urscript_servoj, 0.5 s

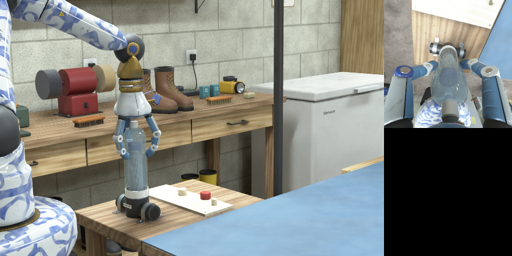R joints -68 38 -71 111 41 62 87, 462 104 163, 1 -1 -100, -31 -95 1, 49, tips 0 -31 145, 29 17 146, -27 17 146. Torso joints 574. Base. Camera -404 -1121 515, 64 74 -19, 76 -66 -2
servoj([-1.1930, 0.6677, -1.2446, 1.9373, 0.7177, 1.0758, 1.5226])
rq_move(167)
set_thumb([0.000, -0.031, 0.145])
set_index([0.029, 0.017, 0.146])
set_middle([-0.027, 0.017, 0.146])
set_torso([0.574])
set_base([0.000, 0.000, 0.0000])

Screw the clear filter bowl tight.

servoj([-1.2619, 0.8712, -1.4404, 1.9387, 0.9220, 1.2321, 2.4817])
rq_move(193)
set_thumb([0.000, -0.001, 0.131])
set_index([-0.010, -0.005, 0.121])
set_middle([0.010, -0.004, 0.122])
set_base([0.000, 0.000, -0.0001])
